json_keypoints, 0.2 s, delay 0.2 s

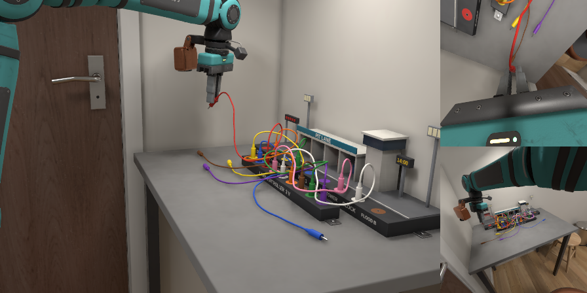R 647 364 174, -6 9 -99, -76 -65 -1, 10. Camera 292 -757 342, 31 92 -25, 95 -32 1
{"arm": {"points": [654.1, 353.7, 292.9, 658.7, 374.1, 173.7, 635.5, 354.3, 173.4]}}

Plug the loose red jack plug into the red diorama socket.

{"arm": {"points": [696.2, 367.0, 277.3, 739.8, 362.3, 165.2, 732.7, 343.1, 165.1]}}
